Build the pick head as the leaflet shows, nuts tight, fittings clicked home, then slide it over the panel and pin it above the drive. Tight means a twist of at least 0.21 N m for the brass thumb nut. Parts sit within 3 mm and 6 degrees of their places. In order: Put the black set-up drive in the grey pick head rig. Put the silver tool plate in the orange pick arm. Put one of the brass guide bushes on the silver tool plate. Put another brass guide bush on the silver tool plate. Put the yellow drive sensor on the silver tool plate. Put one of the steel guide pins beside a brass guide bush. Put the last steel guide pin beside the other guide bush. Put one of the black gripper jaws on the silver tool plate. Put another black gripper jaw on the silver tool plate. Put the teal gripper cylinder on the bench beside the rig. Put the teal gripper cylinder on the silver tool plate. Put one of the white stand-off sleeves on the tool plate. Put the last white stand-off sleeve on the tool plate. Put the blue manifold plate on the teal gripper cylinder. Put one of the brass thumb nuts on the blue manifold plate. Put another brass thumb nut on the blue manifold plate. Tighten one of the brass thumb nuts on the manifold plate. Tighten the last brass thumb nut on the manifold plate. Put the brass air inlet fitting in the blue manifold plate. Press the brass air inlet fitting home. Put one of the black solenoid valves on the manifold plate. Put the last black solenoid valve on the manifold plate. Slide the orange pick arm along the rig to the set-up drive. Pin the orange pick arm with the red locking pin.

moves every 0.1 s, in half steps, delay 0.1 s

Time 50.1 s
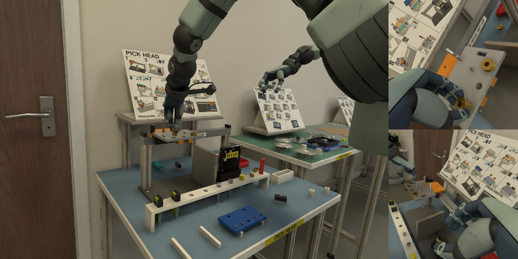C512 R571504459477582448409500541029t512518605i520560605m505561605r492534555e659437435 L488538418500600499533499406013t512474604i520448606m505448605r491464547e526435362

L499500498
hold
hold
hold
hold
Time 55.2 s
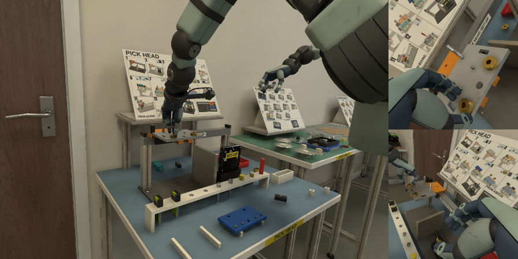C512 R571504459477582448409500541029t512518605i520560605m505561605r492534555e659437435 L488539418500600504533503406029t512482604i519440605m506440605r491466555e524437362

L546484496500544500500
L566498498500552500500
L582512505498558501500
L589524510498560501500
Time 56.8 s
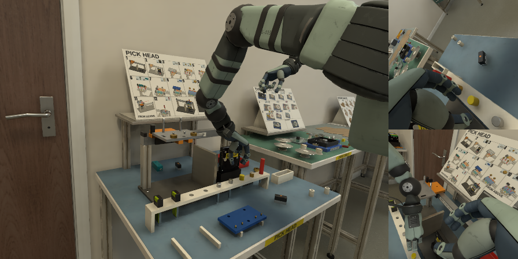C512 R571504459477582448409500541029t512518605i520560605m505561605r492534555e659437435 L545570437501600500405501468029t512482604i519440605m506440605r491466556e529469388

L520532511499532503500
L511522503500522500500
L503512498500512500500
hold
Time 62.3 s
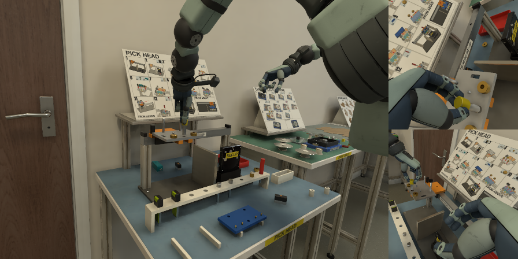C512 R571504459477582448409500541029t512518605i520560605m505561605r492534555e659437435 L495532424500600500509500400010t512473604i520448605m505451605r491464547e525434360

L498504497506500499500
L500504496
L501504497
L501504497
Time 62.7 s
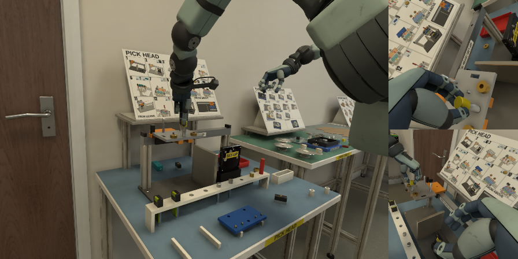C512 R571504459477582448409500541029t512518605i520560605m505561605r492534555e659437435 L495534424501600503509503400010t512473604i520448605m505451605r491464547e523435360

L501504497
L501506497
L501508497
L501508497
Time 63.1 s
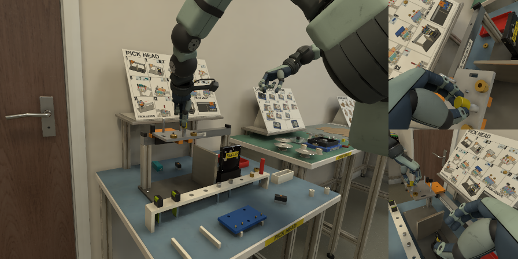C512 R571504459477582448409500541029t512518605i520560605m505561605r492534555e659437435 L495535424501600503509503400010t512473604i520448605m505451605r491464547e523436360

L501508497
L502508499
L502510499
L501510497
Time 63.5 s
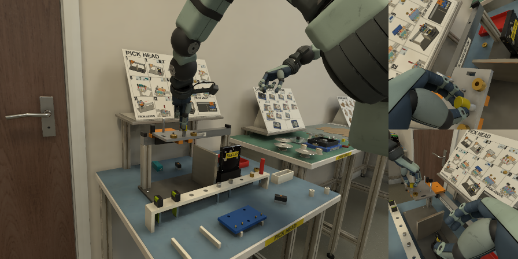C512 R571504459477582448409500541029t512518605i520560605m505561605r492534555e659437435 L495537424501600503509503400010t512473604i520448605m505451605r491464547e522437361

L501510497
L501508497
L501508497
L501508497i499507497m500502499
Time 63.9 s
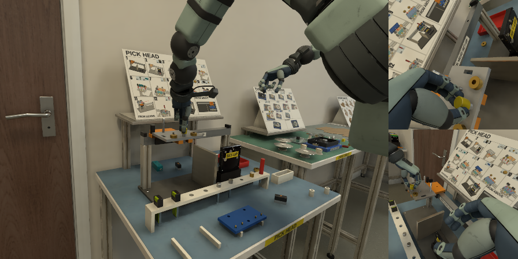C512 R571504459477582448409500541029t512518605i520560605m505561605r492534555e659437435 L495539424501600503509503400010t512473604i520448605m505451605r491464547e521438362

L501508497
L501510497
L501510497
hold
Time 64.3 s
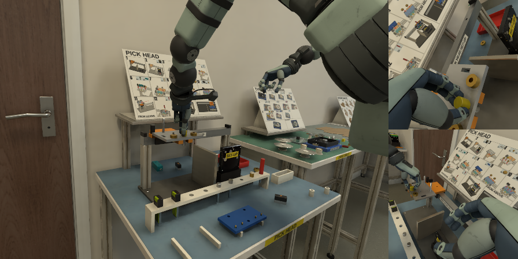C512 R571504459477582448409500541029t512518605i520560605m505561605r492534555e659437435 L495541424501600503509503400010t512473604i520448605m505451605r491464547e521439363

L501498497t501490497i499507498
Lt501489497i499508498
hold
hold
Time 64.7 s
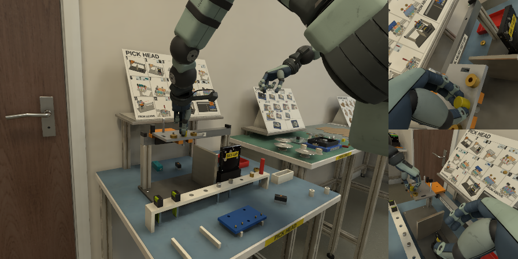C512 R571504459477582448409500541029t512518605i520560605m505561605r492534555e659437435 L495541424501600503509503400010t512473604i520449605m505450605r491464547e520440363

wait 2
L501502497t502491497
L499504498t503484495i498511496m500505498r500500501
L498510497498500501500t504474488i497516493m499510495
L497516495497500499500t505468483i497519491m499513493
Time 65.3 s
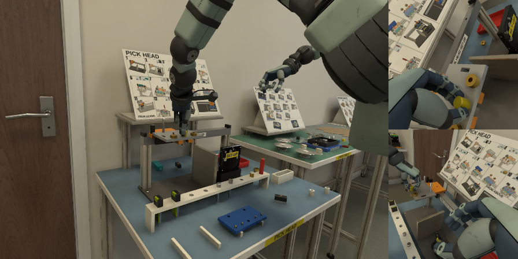C512 R571504459477582448409500541029t512518605i520560605m505561605r492534555e659437435 L495542424501600503509503400009t512472604i520449605m506451605r491464547e520440363

L494520494496500500500t506465480i496521490m499515492
L493524492495500499500t507463477i494522488m499516491r500500499
L496524493t510467480i490522488m500512493
L493524495t511468480i491520491m501511493
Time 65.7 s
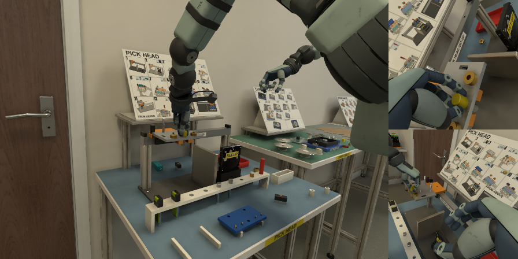C512 R571503458477582448409500541029t512518605i520560605m505561605r492534555e658437435 L495543423501600502509502400000t507466601i525450604m503458601r491464547e520441364

L493526495496498500500
hold
L496518498496500500500
L500508500498500501500
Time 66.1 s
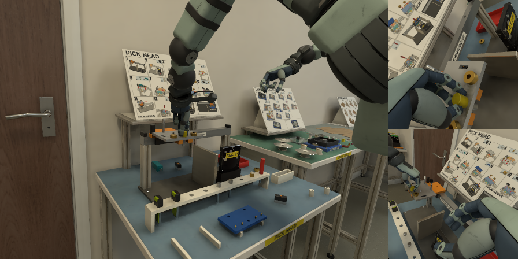C512 R572503458477582448409500541029t512518605i520560605m505561605r492534555e658437436 L495543423501600502509502400000t508465601i525450604m504458602r491464547e519441364

L503502501501500502500
L504494502503500501500
L505492501
Lt510467479i490523490m499514492
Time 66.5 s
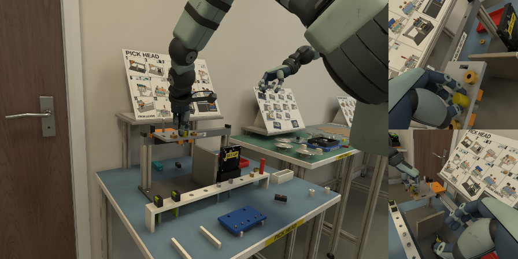C512 R571504459477582448409500541029t512518605i520560605m505561605r492534555e658437435 L495542423502600503509503400000t508465601i526449605m505458602r491464547e520440363

L504494502
Li490525489m499515491
L502496503501500502500
L502496503
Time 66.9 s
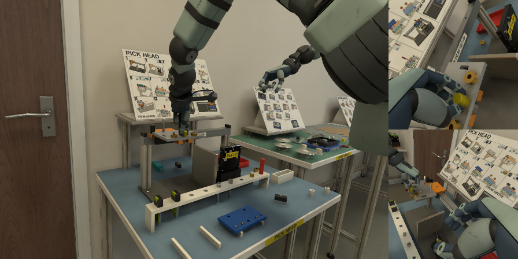C512 R571504458477582448409500541029t512518605i520560605m505561605r492534555e659437435 L495542423502600503509503400000t508464602i525448606m504458603r491464547e520440363

hold
L502498499500500500500
hold
hold
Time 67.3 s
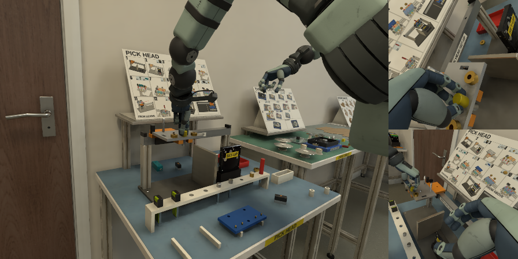C512 R571504458477582448409500541029t512518605i520560605m505561605r492534555e659437435 L495542423502600503509503400000t508464602i524448606m504458603r491464547e520440363

hold
L502498499500500500500
hold
hold
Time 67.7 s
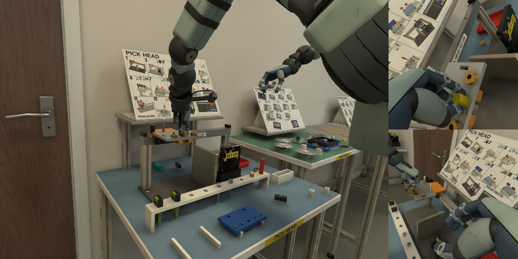C512 R571504459477582448409500541029t512518605i520560605m505561605r492534555e659437435 L495542423502600503509503400000t508464602i524448606m504458603r491464547e520440363

Lt510468478m499514490
Lt509469480i491525488m499513491
Lt504485492i495513496m500506496
Lt500502499i499500500m499498501
Lt500502499i499499500
Lt501502499i499499500m499497501
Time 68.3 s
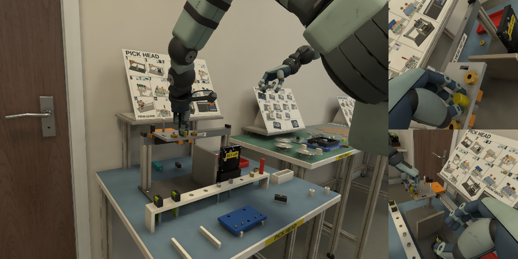C512 R571504459477582448409500541029t512518605i520560605m505561605r492534555e659437435 L495542423502600503509503400002t508467602i525447607m504457603r491464547e520440363

Li500499500
Lt501501500m500496500
Lt501504501i499496499m500492501r500500501
Lt503510502i497494498m501486501r500501504
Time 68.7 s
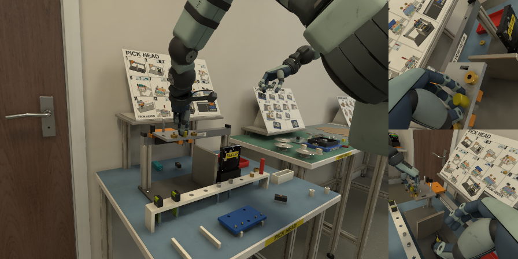C512 R571504459477582448409500541029t512518605i520560605m505561605r492534555e659437435 L495542423502600503509503400005t508469601i525445607m503456603r491464547e520440363

Lt503511502i496494498m502483501r500502506
Lt503508502i497498500m502488501r500502506
L500500496t502503502i498501501m501497501r500501504
Li499502500m500502500r500500503
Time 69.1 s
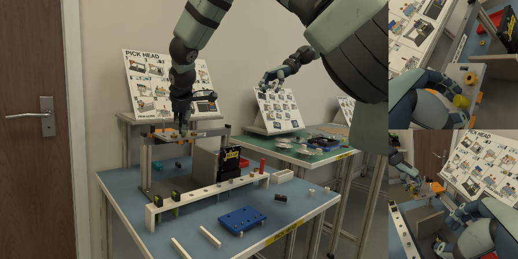C512 R571504459477582448409500541029t512518605i520560605m505561605r492534555e659437435 L495542424502600503509503400026t511479603i521439605m505439605r491466552e520440363

L501486497501500502500i499502500
L501468502m500502500
L514460501501508502500
L533466497498518501500
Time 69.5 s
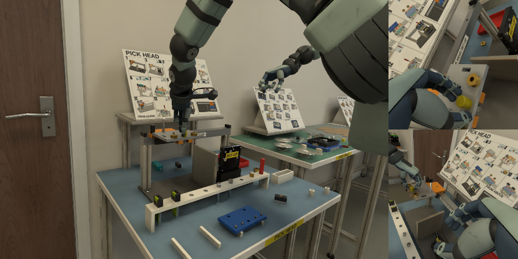C512 R571504459477582448409500541029t512518605i520560605m505561605r492534555e659437435 L495539424501600503509503400025t513479605i520441605m505441605r491466555e521438362

L558490492498532501500
L581516492498542501500
L587544494498548501500
L578568499498550501500
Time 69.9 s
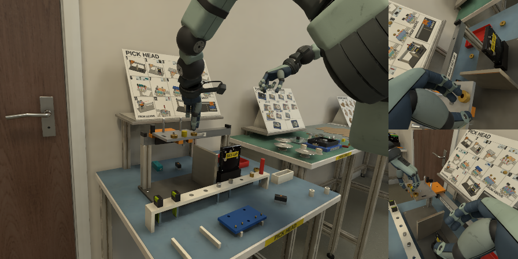C512 R571504458477582448409500541029t512518605i520560605m505561605r492534555e659437435 L509538423501600502484502401024t513479605i520442606m505442605r491466555e525437363

L564586502498548501500
L552596502498544501500
L542598501500540500500
L534600499500534500500
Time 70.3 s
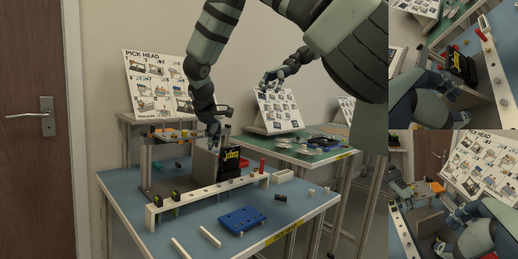C512 R571504459477582448409500541029t512518605i520560605m505561605r492534555e659437435 L520553423500600501456501410024t513479605i520442606m505442605r491466555e522446371

L527592498500526500500
L520578498501520502500
L512558497501512502500
L505540497500506500500
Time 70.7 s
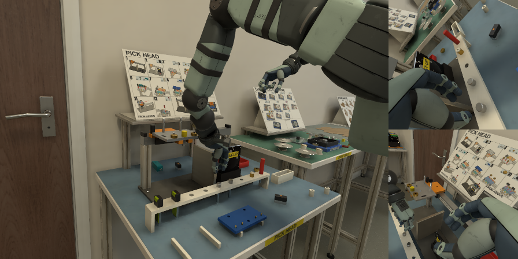C512 R571504459477582448409500541029t512518605i520560605m505561605r492534555e659437435 L526573423500600500438500421024t513479605i520442606m505442605r491466555e518463379

L501522497
hold
hold
hold
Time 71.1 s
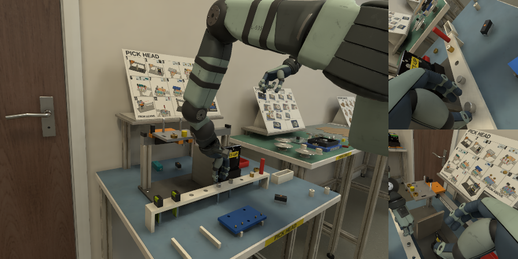C512 R571504459477582448409500541029t512518605i520560605m505561605r492534555e659437435 L527578423500600500436500423024t513479605i520442606m505442605r491466555e517468381

hold
L500512496
L500524496
L498526497
L498518497
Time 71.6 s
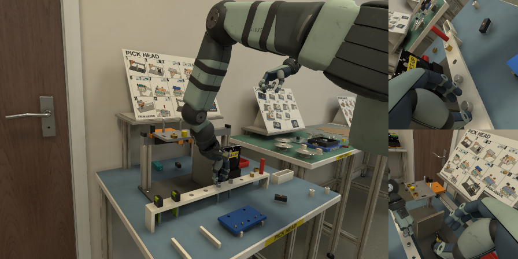C512 R571504459477582448409500541029t512518605i520560605m505561605r492534555e659437435 L527581423500600500436500423024t513479605i520442606m505442605r491466555e517470382

L500510496
hold
hold
hold
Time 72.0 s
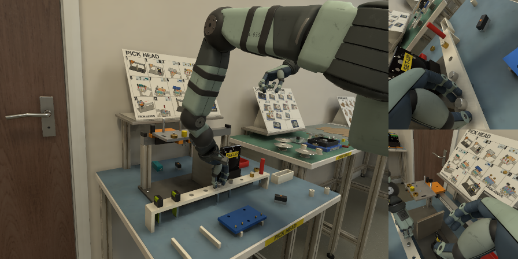C512 R571504459477582448409500541029t512518605i520560605m505561605r492534555e659437435 L527583423500600500436500423024t513479605i520442606m505442605r491466555e516473382

Lt500497500i500503500m500502500
Lt500494500i500506500m500505500
Li500506500
Lt500494500i500506500m500505500
Lt500494500i500506500m500505500
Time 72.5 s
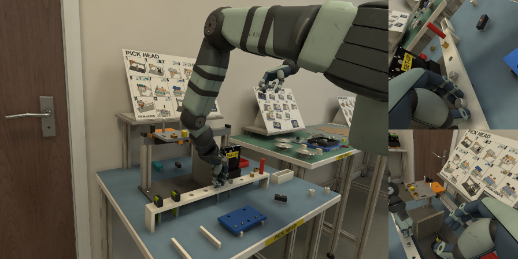C512 R571504459477582448409500541029t512518605i520560605m505561605r492534555e659437435 L526583423500600500436500423015t513474605i520447606m505446605r491466555e516473382

Lm500505500
Lt500498499i500502499m500501500
Lt501493497i499504498m500501499
L499496498t501487495i499506497m500503497r500500497
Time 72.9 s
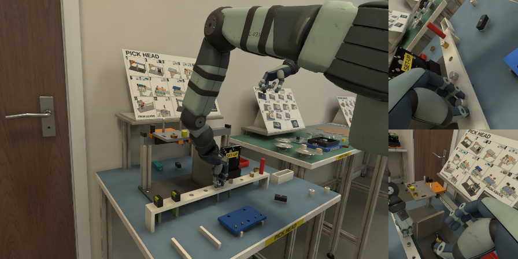C512 R571504459477582448409500541029t512518605i520560605m505561605r492534555e659437435 L527583423500600500436500423009t513472605i520450606m505449605r491466555e516473382

L501478497t502485495i498508497m500505497
L502454499
L502426499t502490497m500504499r500500498
L501408497t501492497i499507498m500503499r500500498
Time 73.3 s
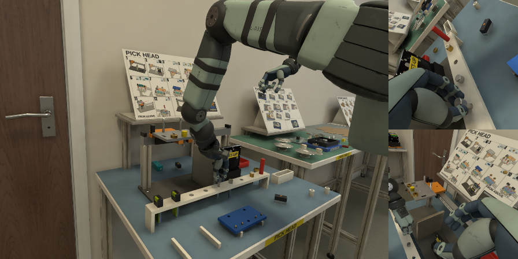C512 R571504459477582448409500541029t512518605i520560605m505561605r492534555e659437435 L527577423500600501436501423007t512470604i520450605m505450604r491466552e517469381

L500412496498496501500r500500498
L496428493498488501500r500499498
L478436483500472500500t502491497i499506498r500499498
L459434473502456499500
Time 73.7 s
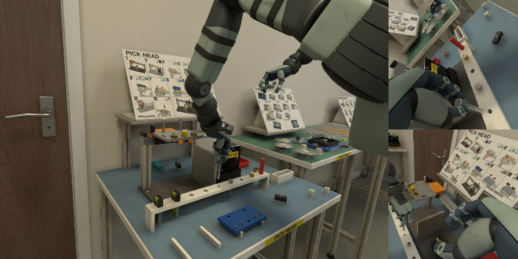C512 R571504459477582448409500541029t512518605i520560605m505561605r492534555e659437435 L526561422499600500441500419007t512470604i520450605m505450604r491465550e521454376

L447426464500444500500t502490497r500499498
L445420461500440500500t502489497i498507498m500504499
L445416465500440500500t502490497m500503499
L445416474500440500500r500499499
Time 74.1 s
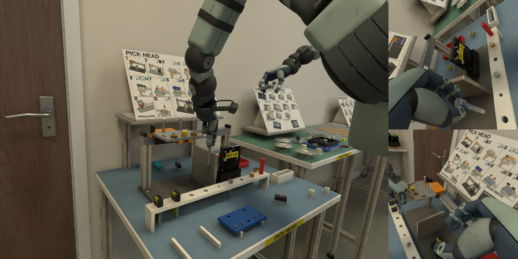C512 R571504459477582448409500541029t512518605i520560605m505561605r492534555e659437435 L515545416500600500477500403007t512470604i520450606m505450605r491464548e524439365

L444420487500440500500t502491498
L442426497500440500500
L435436508500440500500
L430448515501440502500
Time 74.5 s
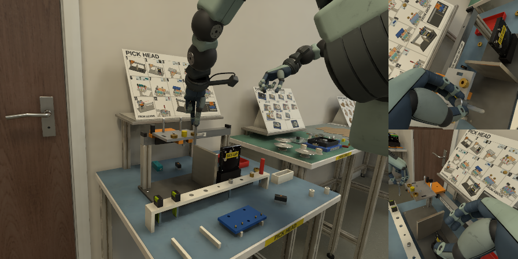C512 R571504459477582448409500541029t512518605i520560605m505561605r492534555e659437435 L501528414500600500526500403007t513470605i520450606m505450605r491463547e535427355

L435466519501446502500
L447480520500456500500
L466494513500470500500
L482502506501480502500
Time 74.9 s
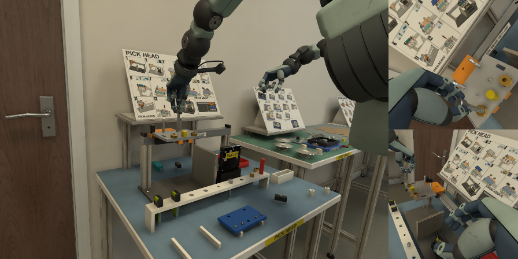C512 R571504459477582448409500541029t512518605i520560605m505561605r492534555e659437435 L489523418500600499555500416007t513470605i520450606m505450605r491463547e538428359

L495502499501490502500
hold
hold
hold
